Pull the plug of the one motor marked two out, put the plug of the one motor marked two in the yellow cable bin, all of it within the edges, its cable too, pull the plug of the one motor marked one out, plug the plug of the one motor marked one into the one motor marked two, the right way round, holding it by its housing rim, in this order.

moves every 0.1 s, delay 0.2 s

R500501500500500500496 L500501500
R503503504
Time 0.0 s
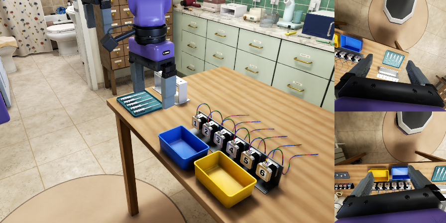C531 R495567380500600500433500574094e418481391 L448548461500600500433500574094e365487465

R507507509500501500492
R514514519
R521520528500502500489
R528525537501503499500
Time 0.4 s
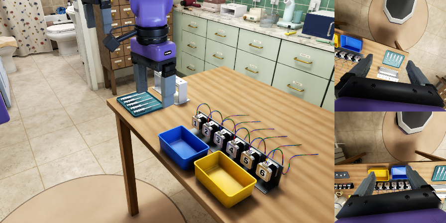C531 R497568382500600500433500575083e420482392 L448548461500600500433500574094e365487465

R533529544501504499490e530519518
R536531548501504499500e533524520
R537533551501504499490e534528521
R537533551501504498500e534531519
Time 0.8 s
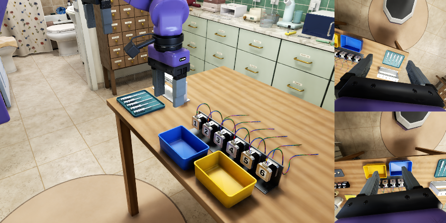C531 R507577395500600500436500577062e430488397 L448548461500600500433500574094e365487465

R537534551501504498490e534533517
R538534551501504498500e534537516
R538534551501504498488e534540514
R537535551502505498500e534544512
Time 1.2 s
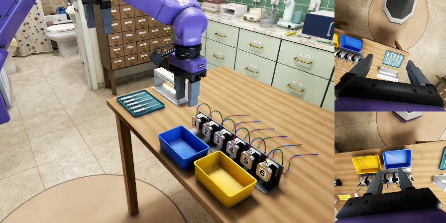C531 R519587411501600500440500580042e442499403 L448548461500600500433500574094e365487465

R536538549502505498500e534549509
R532543542e533552507
R527549533501502499500
R520550522
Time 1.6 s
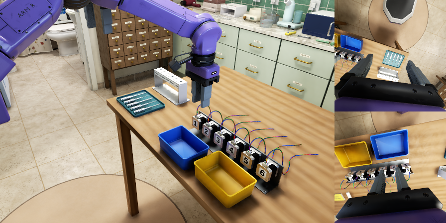C531 R531599427502600501444500583030e454515407 L448548461500600500433500574094e365487465

R513546513
R508537506
R504527503
R503520502
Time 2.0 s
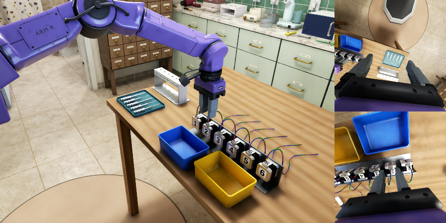C531 R536614433502600502445500583030e461530407 L449548461500600500433500574094e365487465

R501516501
R501512501
hold
hold
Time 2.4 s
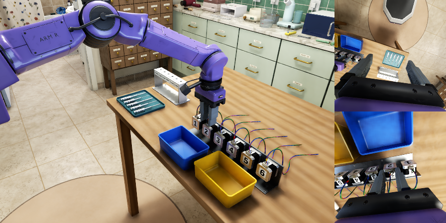C531 R537619433503600502445500583030e462534406 L448548461500600500433500574094e365487465

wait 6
R500502500 L499501500
hold
hold
hold
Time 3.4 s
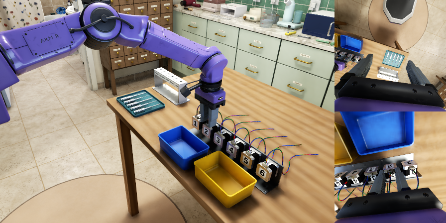C531 R537620433503600502445500583030e462534406 L448548461500600500433500574094e365487465

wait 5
R500502500500500500485
hold
hold
hold
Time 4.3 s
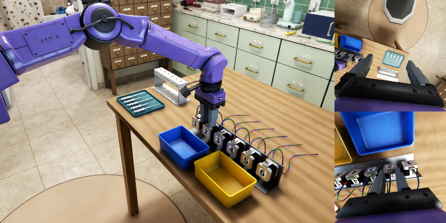C531 R537620433503600502445500583014e463534406 L448548461500600500433500574094e365487465

hold
R500502500
R500503500
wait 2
R500502500500500500485
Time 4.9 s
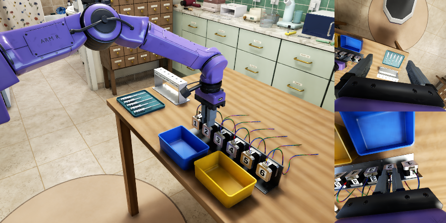C531 R537621433503600502445500583015e463535406 L448548461500600500433500574094e365487465

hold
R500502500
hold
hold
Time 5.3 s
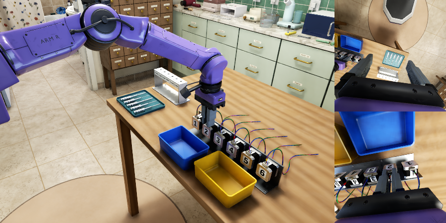C531 R537621433503600502445500583013e463535406 L448548461500600500433500574094e365487465

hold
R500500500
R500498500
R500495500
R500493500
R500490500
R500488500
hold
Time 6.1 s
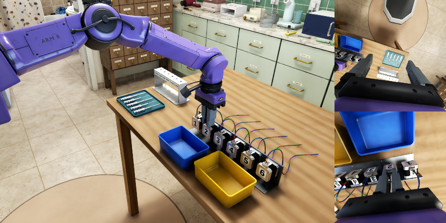C531 R537620433502600502444500583013e462534406 L449548461500600500433500574094e365487465

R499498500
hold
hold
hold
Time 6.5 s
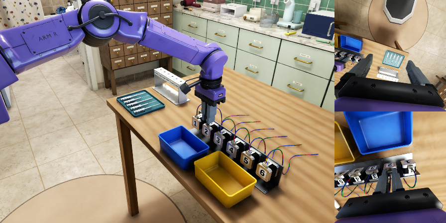C531 R537618433503600502445500583014e462532406 L448548461500600500433500574094e365487465

hold
hold
R499492499
R498483499
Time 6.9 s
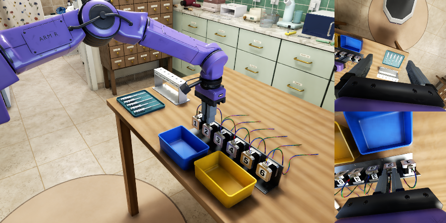C531 R537617433503600502445500583013e462532406 L448548461500600500433500574094e365487465

R496468497
R493456496e486467502
R491444494
R490437494
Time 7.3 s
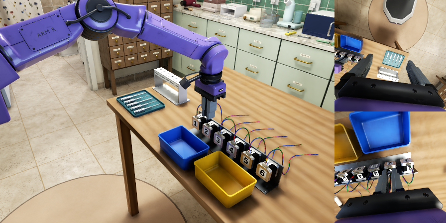C531 R536609433503600502445500583013e460526406 L448548461500600500433500574094e365487465

R490432493
R490431493
R489430493
R489430493
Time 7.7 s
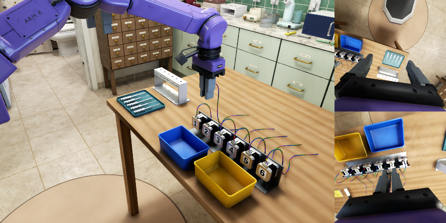C531 R533588431503600502445500583013e454512405 L448548461500600500433500574094e365487465

R489430493e484471488
R490430492
R491430490
R493432486500501501500
